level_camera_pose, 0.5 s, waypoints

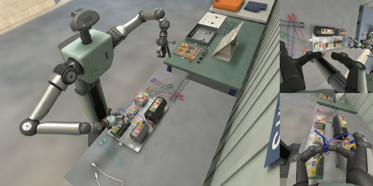R -173 1060 720, 56 46 69, 83 -29 -48, 4, tips 0 -14 128, 23 77 146, 0 8 130, -23 77 145. L 130 833 1074, -9 83 -56, -53 -52 -68, 22, tips 0 21 129, 23 -103 129, 0 -19 130, -23 -100 132. Base. Camera 1247, -3 75 66, 100 4 0
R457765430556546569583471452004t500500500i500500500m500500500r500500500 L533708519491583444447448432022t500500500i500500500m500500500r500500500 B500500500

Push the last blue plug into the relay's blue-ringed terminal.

R451788432551548572583495445000t500507496i500499500m500489494r500500501 L533708518491583444447448432022i500501500r500496496
